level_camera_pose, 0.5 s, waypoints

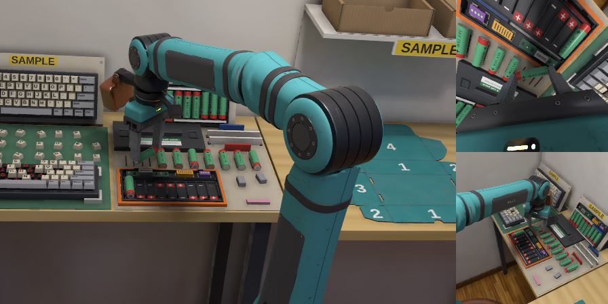R -76 864 1430, 0 100 0, -57 0 -82, 64. Camera 917, 6 51 86, 99 -12 0
R481716608500600500443500418064

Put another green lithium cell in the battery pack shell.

R481716597500600500400500509054
